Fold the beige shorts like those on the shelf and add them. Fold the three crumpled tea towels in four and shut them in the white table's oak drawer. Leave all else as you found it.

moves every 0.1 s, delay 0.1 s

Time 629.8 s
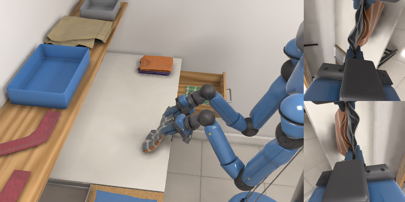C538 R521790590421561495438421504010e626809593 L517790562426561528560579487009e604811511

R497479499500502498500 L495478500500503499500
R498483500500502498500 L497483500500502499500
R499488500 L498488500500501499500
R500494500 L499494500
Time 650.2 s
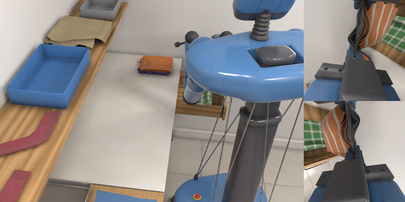C538 R594780740481568571492427568010e635801656 L566780739514567573499573432009e558800644

R500513516497499500500 L499513515498499500500
R500514514497499501500 L500514513497499500500
R500515512498499501500 L500515511497499500500
R501517510498499500500 L501517509
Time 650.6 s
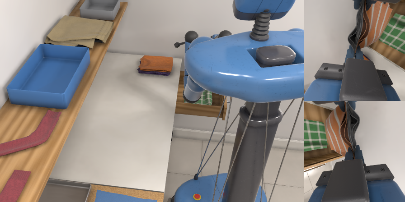C538 R593786748480570568491429570010e636800659 L566786746513570570501571429009e558799646

R501519509498499500500 L501519508498499500500
R501520508498500500500 L501521507
R501521506498500500500 L501521505498499500500
R501521504 L500521503
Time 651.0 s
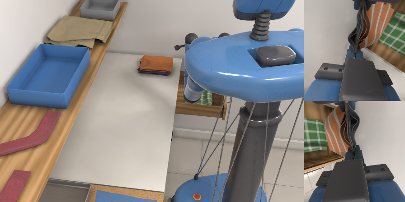C538 R594794752479572566491432572010e638801659 L566794750512572568502568427009e559799646

R500521502499499500500 L500520502
R500520501 L500520501
R500518500 L500518501
R500513500 L500514500
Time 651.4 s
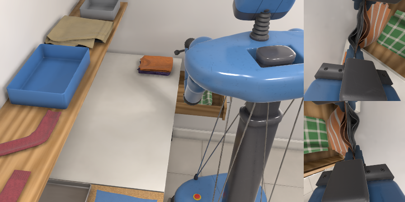C538 R594804753478574564490433573010e640803656 L566803751511573567502568426009e559801643

R500509500 L500509500
R501505500 L500505499
hold
hold
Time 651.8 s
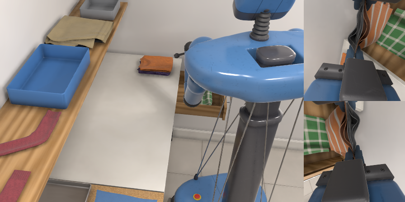C538 R594808754478573564490433573010e641804654 L566808751511573567502568426009e559802641

hold
hold
L500499500
hold
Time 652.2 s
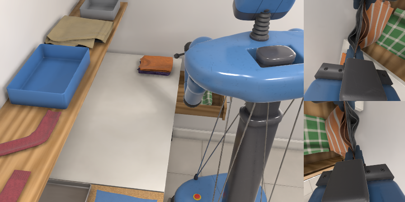C538 R594808754478573564490433573010e641804655 L566808751511573567502568426009e559802641

hold
hold
hold
hold
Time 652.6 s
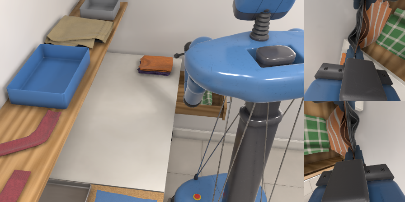C538 R594808754478573564490433573010e641804655 L566808751511573567502568426009e559802641

hold
hold
hold
hold
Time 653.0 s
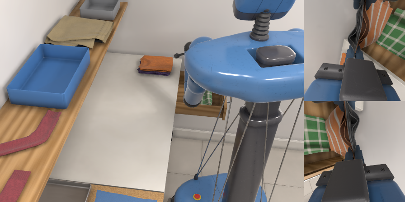C538 R594808754478573564490433573010e641804655 L566808751511573567502568426009e559802641

hold
hold
hold
hold
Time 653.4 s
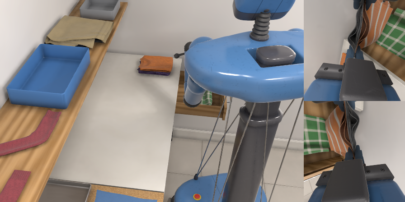C538 R594808754478573564490433573010e641804655 L566808751511573567502568426009e559802641

hold
hold
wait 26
R500504499 L500504499
R499508497 L500508498
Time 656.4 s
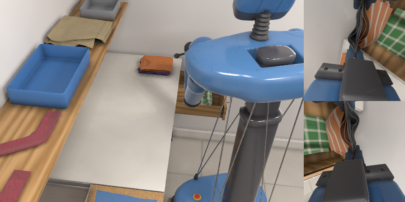C538 R594808754478573564490433573010e641804655 L566808751511573567502568426009e559802641

R499511495 L500511496
R499513492500501500500 L499512493499500500500
R499512487499502500500 L498512487498501500500
R498509482498502500500 L498509484498503500500
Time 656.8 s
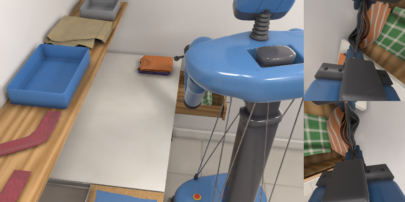C538 R594814751479574564490433573010e642807650 L566814749511574567502567426009e559805637

R498508479497503500500 L498508482498503500500
R498508479497503500500 L498509481497503500500
R498510479496503500500 L498510482496503500500
R498510480496503500500 L498510483496502500500
